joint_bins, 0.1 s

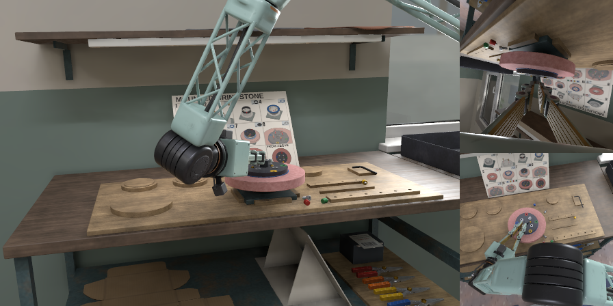R joints -71 54 99 -65 89 -25, 548 545 131, 74 -64 -21, 66 75 0, 12. Torso joints 25. Base. Camera -508 852 381, 95 -21 -21, -23 -97 -3

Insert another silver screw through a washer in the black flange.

128 128 128 128 128 128 0 128 128 128 128
